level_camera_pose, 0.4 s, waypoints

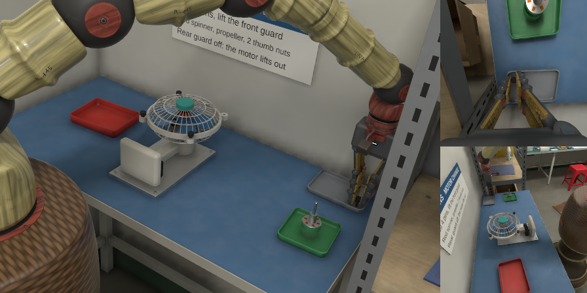R 381 723 968, -1 100 0, -83 -1 55, 11. Base. Camera 1565, 5 54 84, 100 -9 0
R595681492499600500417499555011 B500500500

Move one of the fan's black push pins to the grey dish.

R595681492499600500416499555000
